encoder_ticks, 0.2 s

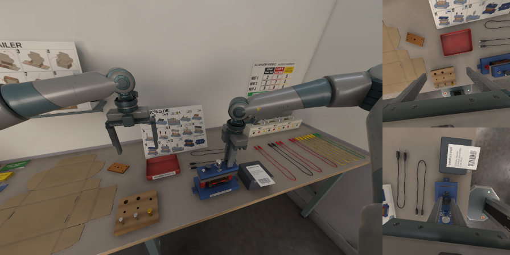R joints 128 49 -130 119 -73 71 153, 518 -289 949, 0 0 -100, -100 7 0, 24. L joints 107 26 -88 97 106 -97 73, 586 89 1047, 0 0 -100, 0 -100 0, 128. Torso joints 626. Base. Camera 144 -23 1376, 84 -20 -50, -24 -97 0
3508,2604,567,3406,1217,2851,3787,24,3264,2344,1043,3157,3256,945,2876,128,626,0,0,2048

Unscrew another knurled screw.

3462,2627,632,3407,1196,2893,3533,0,3264,2344,1043,3157,3256,945,2876,128,626,0,0,2048
